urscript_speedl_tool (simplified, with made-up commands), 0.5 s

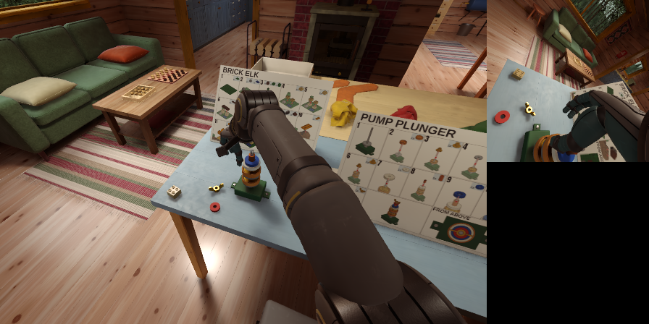R -25 380 416, 9 100 2, -51 2 86, 43, tips 13 12 105, 20 67 105, 5 67 106. Base. Head 22 44. Camera 1342, 0 69 72, 100 0 0

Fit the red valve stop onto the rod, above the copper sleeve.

speedl(in_tool([0.120, 0.010, 0.186, -0.06, 0.12, -0.46]), a=5)
rq_move(120)
set_thumb([0.000, 0.000, 0.000])
set_index([0.000, 0.000, 0.000])
set_middle([0.000, 0.000, 0.000])
set_base([0.000, 0.000, 0.000])
set_head([0.00, 0.00])
